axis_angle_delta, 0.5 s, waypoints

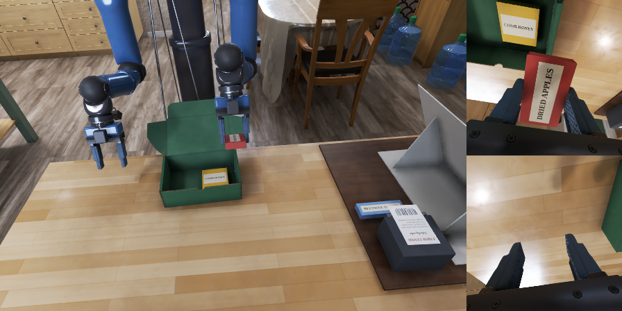R 464 -225 118, 38 2 -93, -5 100 0, 60. L 471 154 187, 43 1 -90, -3 100 0, 57. Base. Camera 1108 142 705, -74 1 -67, 5 100 -4

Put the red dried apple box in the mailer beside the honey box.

right position: 0.0 0.0 0.0
left position: -1.2 -16.6 -3.8; rotation: -0.04 0.99 0.16 13.2; gripper: 5.2
base: 0.0 0.0 0.0
